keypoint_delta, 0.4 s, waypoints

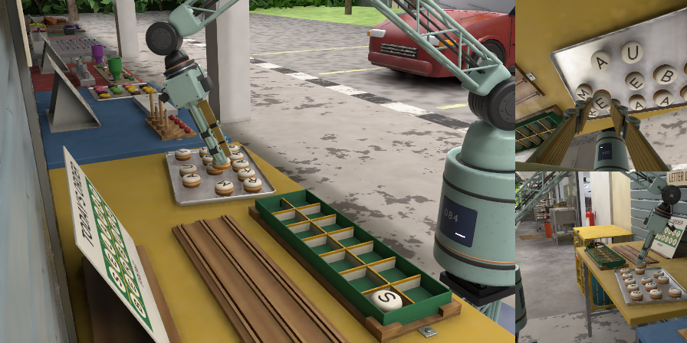R -106 438 1279, 41 91 -7, 16 0 99, 48. Camera 532, 0 36 93, 100 1 0

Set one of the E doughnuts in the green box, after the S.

R570492376499500500504499490
